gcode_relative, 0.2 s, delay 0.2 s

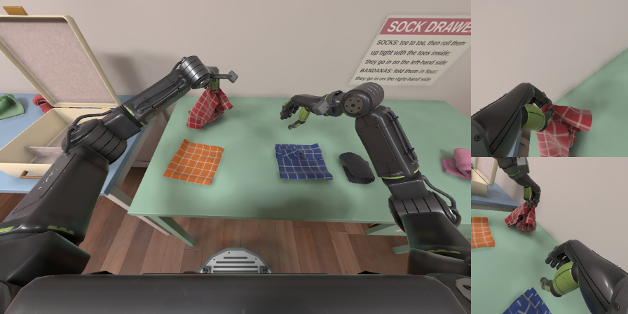R 545 -188 353, 16 27 -95, 87 42 26, 30, tips 15 25 124, 21 69 125, 4 69 125, -13 69 122, -28 72 109. L 710 79 375, 36 -3 -93, -93 9 -36, 0, tips 16 -49 120, 20 -61 126, 3 -55 124, -13 -52 122, -28 -54 109. Base. Head 0 52. Camera 99 -1 718, 61 0 -79, 0 -100 0

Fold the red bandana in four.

T1 G91 G1 X0.0 Y0.0 Z0.0 A0.0 B0.0 C0.0 S29.7
T2 G91 G1 X-0.9 Y-8.9 Z22.8 A-0.3 B-2.6 C-1.2 S0.0
